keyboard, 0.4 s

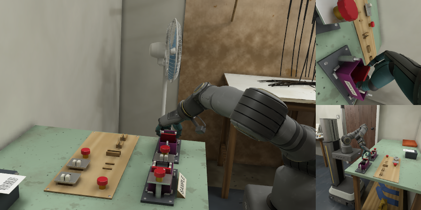R 60 413 1007, 6 85 52, -100 1 10, 29, tips 13 10 105, 13 67 105, 5 37 53. Base. Camera 485, 2 30 96, 100 -6 0

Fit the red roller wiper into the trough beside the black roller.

> d1 f1 x16 thumb 0 -2 0 index 0 2 0 middle 0 1 -1
